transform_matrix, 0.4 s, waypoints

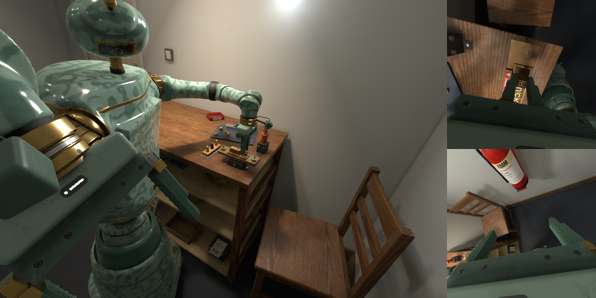R 327 -453 328, 58 -4 -81, -44 -85 -27, 110. L 487 189 96, 0 0 -100, -49 -87 0, 21. Base. Camera 390 -574 532, 1 86 -50, 100 3 6
right matrix: 0.685 -0.443 0.579 0.327 -0.519 -0.854 -0.039 -0.453 0.512 -0.273 -0.815 0.328; gripper: 0.110
left matrix: 0.873 -0.487 -0.004 0.487 -0.487 -0.873 0.004 0.189 -0.006 -0.002 -1.000 0.096; gripper: 0.021
base: 0.000 0.000 0.000

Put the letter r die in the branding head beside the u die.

right matrix: 0.685 -0.443 0.579 0.327 -0.519 -0.854 -0.039 -0.453 0.512 -0.273 -0.814 0.327
left matrix: 0.872 -0.489 -0.003 0.484 -0.489 -0.872 0.005 0.191 -0.004 -0.003 -1.000 0.094; gripper: 0.000
